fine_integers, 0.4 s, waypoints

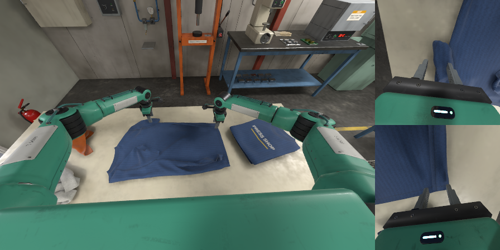R 649 -220 843, 0 0 -100, 100 -1 0, 45. L 727 222 841, -1 -1 -100, -100 1 1, 50. Base. Head -3 52. Camera 132 -4 1499, 62 -3 -79, -5 -100 0
64887,-22012,84310,22281,22139,91,4540,72671,22212,84052,22081,-22216,12,4975,0,0,0,-505,9001

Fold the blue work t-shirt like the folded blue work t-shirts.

64896,-22002,84302,22281,22138,93,4540,72537,22364,82453,22083,-22212,17,4975,-18,1,1,-518,8994
